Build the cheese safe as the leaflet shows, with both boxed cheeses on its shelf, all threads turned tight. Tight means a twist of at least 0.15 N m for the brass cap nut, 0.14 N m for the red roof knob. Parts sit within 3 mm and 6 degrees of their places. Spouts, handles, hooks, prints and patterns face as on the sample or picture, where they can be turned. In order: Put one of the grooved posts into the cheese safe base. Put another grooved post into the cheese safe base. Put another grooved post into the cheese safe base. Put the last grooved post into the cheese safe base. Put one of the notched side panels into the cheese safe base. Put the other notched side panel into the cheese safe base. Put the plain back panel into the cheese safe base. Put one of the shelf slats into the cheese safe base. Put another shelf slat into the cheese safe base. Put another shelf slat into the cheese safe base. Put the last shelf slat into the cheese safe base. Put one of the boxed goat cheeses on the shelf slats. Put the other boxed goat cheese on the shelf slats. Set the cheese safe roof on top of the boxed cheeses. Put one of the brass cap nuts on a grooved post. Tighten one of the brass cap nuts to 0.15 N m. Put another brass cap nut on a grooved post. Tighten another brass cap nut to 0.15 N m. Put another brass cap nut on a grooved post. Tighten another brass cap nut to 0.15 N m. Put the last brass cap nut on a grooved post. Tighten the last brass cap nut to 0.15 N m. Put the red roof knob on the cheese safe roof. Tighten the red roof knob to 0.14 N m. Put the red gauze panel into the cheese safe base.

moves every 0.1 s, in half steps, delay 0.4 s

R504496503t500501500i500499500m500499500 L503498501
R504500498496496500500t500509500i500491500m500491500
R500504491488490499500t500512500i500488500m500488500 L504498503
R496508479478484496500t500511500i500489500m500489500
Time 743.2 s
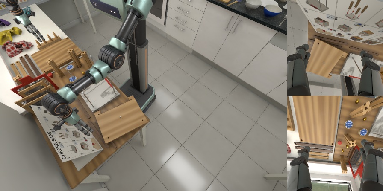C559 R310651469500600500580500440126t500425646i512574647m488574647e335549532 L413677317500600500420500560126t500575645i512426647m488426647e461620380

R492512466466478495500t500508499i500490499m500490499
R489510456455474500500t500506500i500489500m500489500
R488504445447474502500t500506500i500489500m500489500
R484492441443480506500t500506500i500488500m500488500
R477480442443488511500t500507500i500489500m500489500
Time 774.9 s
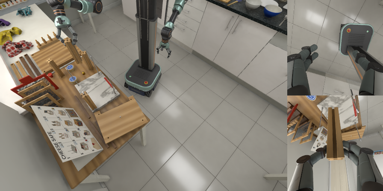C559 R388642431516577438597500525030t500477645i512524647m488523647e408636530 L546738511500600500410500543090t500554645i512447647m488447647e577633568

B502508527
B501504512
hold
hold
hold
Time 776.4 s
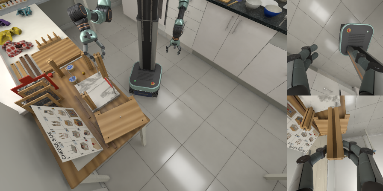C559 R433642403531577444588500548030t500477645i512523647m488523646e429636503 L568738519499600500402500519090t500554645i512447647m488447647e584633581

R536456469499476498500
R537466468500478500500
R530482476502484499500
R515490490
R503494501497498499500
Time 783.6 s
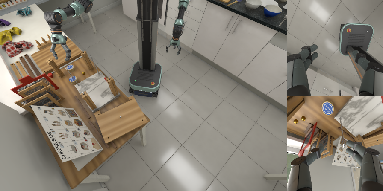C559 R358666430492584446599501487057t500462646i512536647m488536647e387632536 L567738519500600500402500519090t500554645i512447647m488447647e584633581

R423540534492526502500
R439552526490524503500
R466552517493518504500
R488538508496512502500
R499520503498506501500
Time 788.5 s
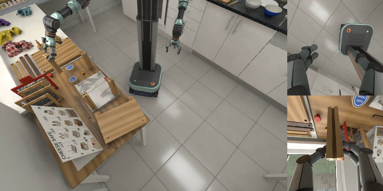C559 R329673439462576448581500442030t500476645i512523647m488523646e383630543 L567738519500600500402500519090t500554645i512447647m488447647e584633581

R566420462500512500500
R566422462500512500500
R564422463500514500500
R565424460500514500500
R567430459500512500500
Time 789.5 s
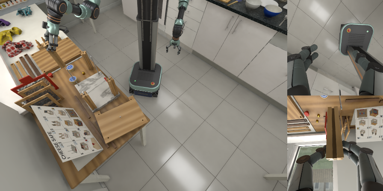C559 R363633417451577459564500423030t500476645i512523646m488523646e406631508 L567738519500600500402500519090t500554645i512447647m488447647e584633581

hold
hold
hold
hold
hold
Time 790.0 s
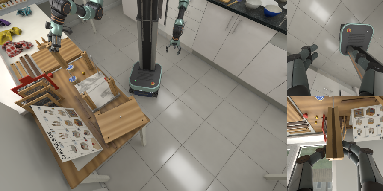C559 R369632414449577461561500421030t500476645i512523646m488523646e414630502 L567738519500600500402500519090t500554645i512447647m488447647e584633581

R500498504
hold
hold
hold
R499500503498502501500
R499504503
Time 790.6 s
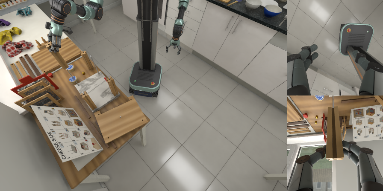C559 R369632414449577461562500421030t500476645i512523646m488523646e414630502 L567738519499600500402500519090t500554645i512447647m488447647e584633581

R499506503497500499500
R501508502
R502508504
R502508504
R501506502
hold
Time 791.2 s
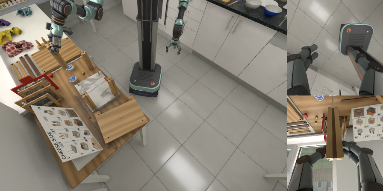C559 R369633414449576460561499421030t500476645i512523646m488523646e413631503 L568738519499600500402500519090t500554645i512447647m488447647e584633581

hold
hold
R502516504
R502536504
R502556504
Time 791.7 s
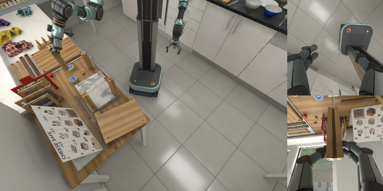C559 R368636414449576460561499421030t500476645i512523646m488523646e414632504 L567738519500600500402500519090t500554645i512447647m488447647e584633581

R501568502
R499574503
R500574504
R502572504
R504574503
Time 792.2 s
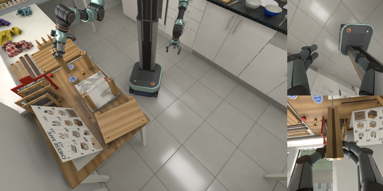C559 R369645414449576460561499421030t500476645i512523646m488523646e415634507 L567738519499600500402500519090t500554645i512447647m488447647e584633581

R503572501
R501572502500500500500
R502568504
R502562504
R502546504
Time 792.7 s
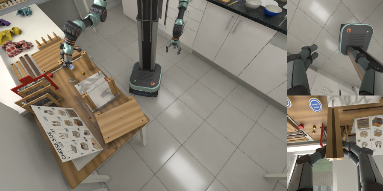C559 R369667414449576460561499421030t500476645i512523646m488523646e417639512 L567738519500600500402500519090t500554645i512447647m488447647e584633581

R501526502
R501516502t500524491
R501514502
R501508502
hold
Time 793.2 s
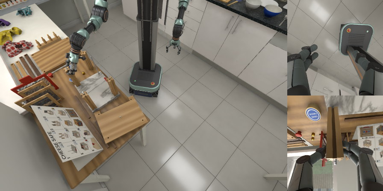C559 R369683414449576460561499421030t500476645i512523647m488523646e419641514 L567738519500600500402500519090t500554645i512447647m488447647e584633581

hold
R501496502t500518493i500485495m500483494
R501494502t500506499i500495499m500494499
Rt500499500i500501500m500501500
Rt500498500i500502500m500502500
Rt500498500i500503500m500503500
Rt500497500i500504500m500504500
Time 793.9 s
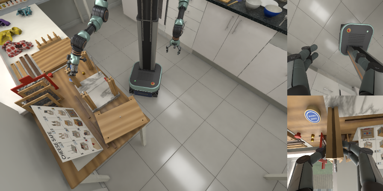C559 R369686414449576460561499421030t500476645i512523647m488523646e419641514 L568738519499600500402500519090t500554645i512447647m488447647e584633581

Rt500489500i500512500m500511500
Rt500490500i500510500
hold
hold
R501486502
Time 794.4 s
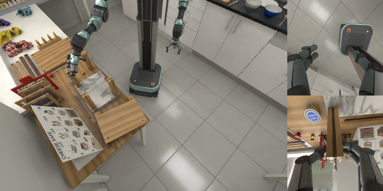C559 R369686414449576460561499421039t500472646i512527647m488527647e419641514 L568738519499600500402500519090t500554645i512447647m488447647e584633581

R501474502
R499462503
R499454503
R501458502
R501470502
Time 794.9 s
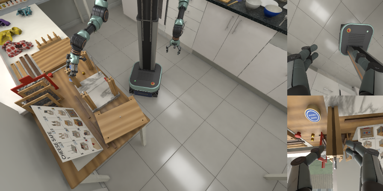C559 R369684414449576460561499421056t500463646i512536647m488536647e419641514 L567738519500600500402500519090t500554645i512447647m488447647e584633581

R499484503
hold
hold
hold
R501494502 L501494502
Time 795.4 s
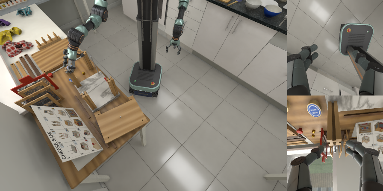C559 R369675414449576460561499421056t500463646i512536647m488536647e418641514 L568738519499600500402500519090t500554645i512447647m488447647e584633581

R501480502e501482497 L501480502e500482500
R501462502e501464497 L501464502e499466498
R501452502e501456497 L500456500e500458500
R502452504e499458498 L500454500e500458500
R502458504e500458500 L501458502e500460500
R499472503e502462499 L501470502e496466497
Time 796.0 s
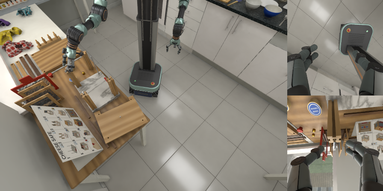C559 R369672414449576460561499421056t500463646i512536647m488536647e418639514 L568735519500600500402500519090t500554645i512447647m488447647e584631581

R499488503
hold
hold
hold
hold
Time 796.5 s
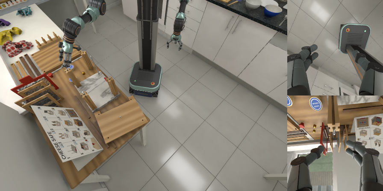C559 R369662414449576460561499421056t500463646i512536647m488536647e418628514 L568725519499600500402500519090t500554645i512447647m488447647e584620581

R505502520500506500500
R511510539502512499500
R518520563501516497500
R523524580501522497500
R525530595502526499500
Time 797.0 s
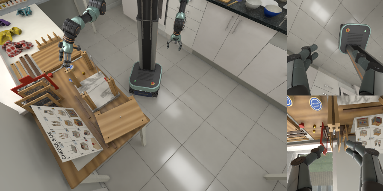C559 R369662414449576460561499420056t500463646i512536647m488536647e418628514 L568725519499600500402500519090t500554645i512447647m488447647e584620581

R527532598502528499500
R526532596502528499500
R525530595501528502500
R525532595501528502500
R523528585501524502500
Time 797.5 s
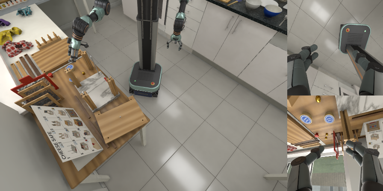C559 R374669435444578472544499410056t500463646i512536647m488536647e423635526 L568725519500600500402500519090t500554645i512447647m488447647e584620581

R518520563501518502500
R513514543501512502500
R506506521501506502500
hold
hold
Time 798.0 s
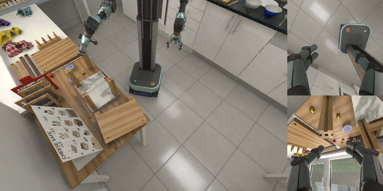C559 R381677459438577486521500402056t500463646i512536647m488536647e431641543 L568725519499600500402500519090t500554645i512447647m488447647e584620581

hold
hold
hold
R498500501
hold
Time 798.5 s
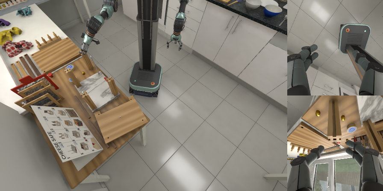C559 R382679463437577489517500402056t500463646i512536647m488536647e434642547 L568725519499600500402500519090t500554645i512447647m488447647e584620581

hold
R500498500
hold
R501500502t500504500i500496500m500496500
R501510502t500505500i500495500m500495500
R499524503t500505500m500495500
R499534503498500501500t500506499i500495499m500495499
R500538500t500502500i500498500m500498500
R500538500
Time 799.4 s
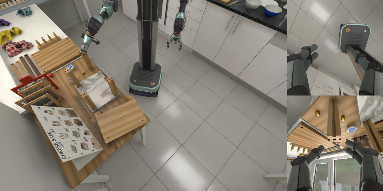C559 R382679463437577489517500402053t500464646i512534647m488535647e434642547 L568725519499600500402500519090t500554645i512447647m488447647e584620581

R500530500
R501522502
R501514502
R499506503
hold
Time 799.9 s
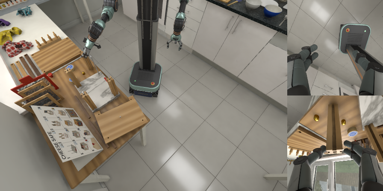C559 R382689463436576489517500402044t500469645i512530647m488530647e435642547 L568725519499600500402500519090t500554645i512447647m488447647e584620581

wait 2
Rt500508500i500495500m500491500
R500500500t500510500m500489500
Rt500505500i500495500m500495500
R501500502t500500499i500495500
Rt500499500i500494500
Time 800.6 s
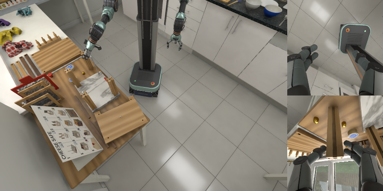C559 R382692463436576488517500402044t500469646i512530647m488530647e435642547 L568725519499600500402500519090t500554645i512447647m488447647e584620581

Rt500506499i500497499m500495499
Rt500518495i500491497m500487496
Rt500526490i500484494m500481494
Rt500527488i500481493m500479492
Rt500525489
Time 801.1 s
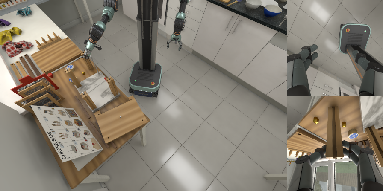C559 R382692463436576488517500402034t500473646i512524647m488525647e435642547 L568725519499600500402500519090t500554645i512447647m488447647e584620581

R498496501t500524490
R498482501500498500500
R500464500500492500500
R499450503500476500500
R500440504500460500500
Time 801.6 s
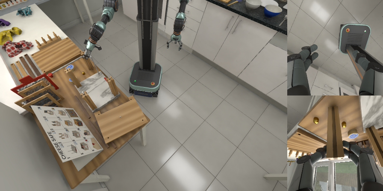C559 R382692463436576488517500402030t500477645i512523646m488524647e435642547 L568725519499600500402500519090t500554645i512447647m488447647e584620581

R500430504499446498500 L499498503
R502428504499442498500
R502426499500440500500
R504430496500440500500
R509428491500438500500
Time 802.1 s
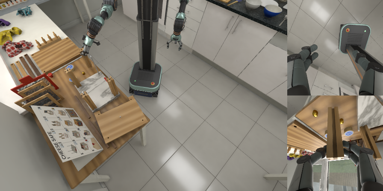C559 R382682463440576478535500406030t500477645i512523646m488524647e432642554 L568725518499600500402500519090t500554645i512447647m488447647e584620581

R512428487500440500500
R514432484500442500500
R518432482499440498500
R523434479499438498500
R524438477499440498500
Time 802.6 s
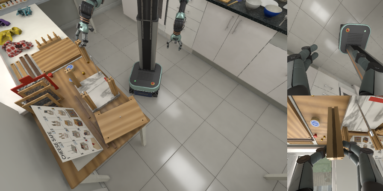C559 R384663461462577449580500440030t500477645i512523646m488524647e405633569 L567725519499600500402500519090t500554645i512447647m488447647e584620581

R528438470500440500500
R528442466500440500500
R531444464499442498500
R533448463500442500500
R537458463500444500500
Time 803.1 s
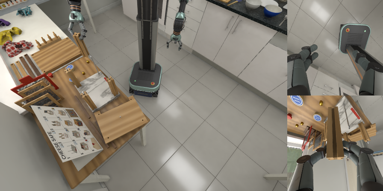C559 R390645456496577436600499492030t500477645i512523646m488524647e374605570 L567725519500600500402500519090t500554645i512447647m488447647e584620581

R537472466500450500500
R527490478500462500500
R515506490500476500500
R506508499498488501500
hold
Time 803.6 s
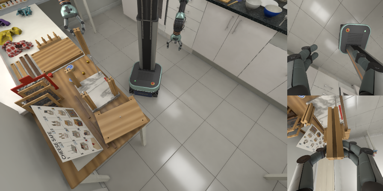C559 R399632446530577443589499545030t500477645i512523646m488524647e375609555 L567725519500600500402500519090t500554645i512447647m488447647e584620581

R500498504500500500500
hold
hold
hold
R504500503
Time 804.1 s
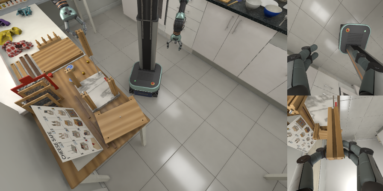C559 R403632443541577450578499563030t500477645i512523646m488524647e381616546 L567725519500600500402500519090t500554645i512447647m488447647e584620581

R504504503500502500500
R504506503
R502506504
R502506504
R501504502
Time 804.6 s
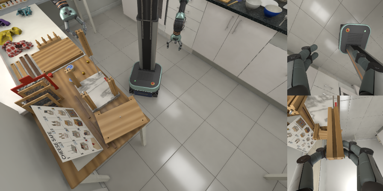C559 R403632443541577451578499563030t500477645i512523646m488524647e381616546 L567725519500600500402500519090t500554645i512447647m488447647e584620581

R503504501
R503504501
R501502502
hold
hold
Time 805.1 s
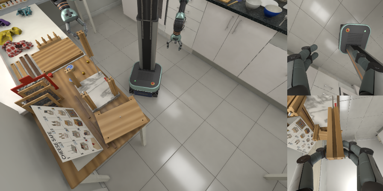C559 R403634443541577450578499562030t500477645i512523646m488524647e382617547 L567725519500600500402500519090t500554645i512447647m488447647e584620581

hold
hold
hold
R504496503
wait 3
R503514501
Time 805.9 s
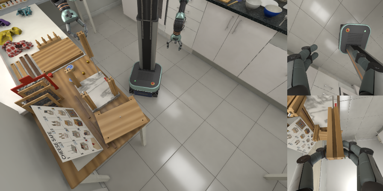C559 R403635443541577450578499562030t500477645i512523646m488524647e383618547 L567725519500600500402500519090t500554645i512447647m488447647e584620581

R503532501
R502548504
R502560504
R501566502
R501564502
R501566502
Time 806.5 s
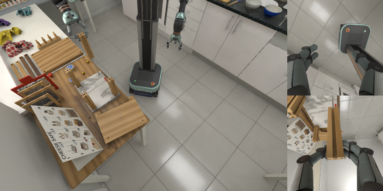C559 R403639443541577450578499562030t500477645i512523646m488524647e384619547 L567725519500600500402500519090t500554645i512447647m488447647e584620581

R501566502500500500500
R501566502
R501564502
R502566504
R502564504
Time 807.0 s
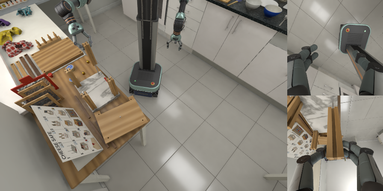C559 R403657443541577450578499562030t500477645i512523646m488524647e391626550 L567725519500600500402500519090t500554645i512447647m488447647e584620581

R501556502
R503546501
R503532501
R501520502
R499514503
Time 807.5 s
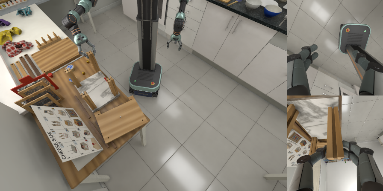C559 R403676443541577450578498562030t500477645i512523646m488524647e398631549 L567725519500600500402500519090t500554645i512447647m488447647e584620581

R501512502
hold
hold
hold
Rt500512496i500490497m500489497
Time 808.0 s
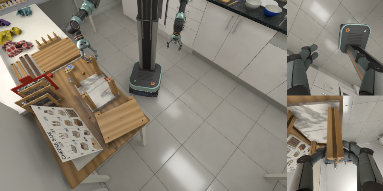C559 R403685443541577450578499562030t500477645i512523646m488524647e402633548 L567725519500600500402500519090t500554645i512447647m488447647e584620581

R501496502t500501500i500499500m500499500
Rt500499500i500501500m500501500
R501496502499500498500t500498500i500503500m500503500
Rt500497500i500504500m500504500
Rt500492500i500508500m500508500
Rt500489500i500510500m500510500
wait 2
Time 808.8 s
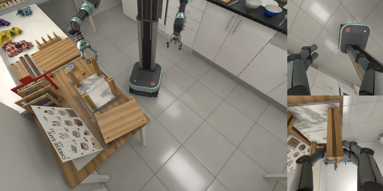C559 R403686443541576450578498562034t500474646i512525647m488526647e402633548 L567725519500600500402500519090t500554645i512447647m488447647e584620581

R501484502
R501468502
R500452500
R500444500
R501450502
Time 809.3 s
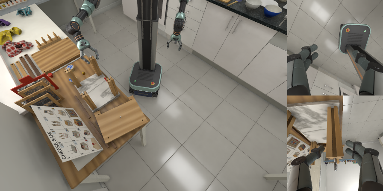C559 R403686443541576450578498562055t500463645i512535647m488536647e402633548 L567725519500600500402500519090t500554645i512447647m488447647e584620581

R501464502
R501482502
hold
hold
hold
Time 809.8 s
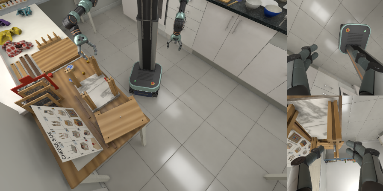C559 R403674443541576450578498562057t500463645i512536647m488536647e398630550 L567725519500600500402500519090t500554645i512447647m488447647e584620581

hold
R501488497504508500500t500504500i500496500m500496500
R498476492512518501500t500512500i500488500m500488500
R493470477516532501500t500512500i500488500m500488500
R487470462520544499500t500512500i500488500m500487500
R482472451522552500500t500504499i500497499m500496499
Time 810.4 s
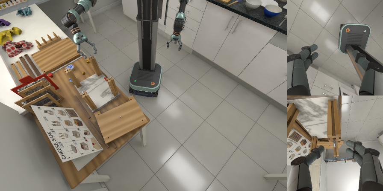C559 R403672443541576450579498562056t500463645i512536647m488536647e397630550 L567725519500600500402500519090t500554645i512447647m488447647e584620581

R479480446521556501500t500512496i500491497m500491497
R476484440516560501500t500503499i500498499m500497499
R477486442514560502500t500510497i500492498m500491498
R479488446510556502500t500498502i500500501m500500501
R481492454505550502500t500503500i500498500m500498500
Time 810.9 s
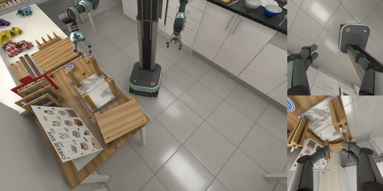C559 R399665434523585452596490527029t500477645i512523646m488522647e401631540 L567725519500600500402500519090t500554645i512447647m488447647e584620581

R485494465504540503500t500510497i500492498m500492498
R492496479501526502500t500497501i500501501m500502501
R496496493500512500500
hold
R499498503
